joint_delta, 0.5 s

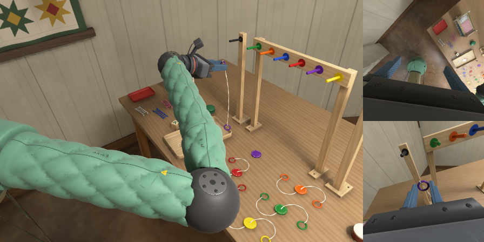R joints 18 79 -17 121 11 -78 81, 731 -660 340, 72 -63 -31, -66 -75 -3, 29. L joints 124 21 -102 81 -59 96 -122, 806 -3 606, 0 0 -100, 0 -100 0, 110. Torso joints 712. Camera -134 -871 781, 72 33 -61, 34 -93 -10

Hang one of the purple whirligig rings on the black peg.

R538462477494329532489471 L500500500501500499501500
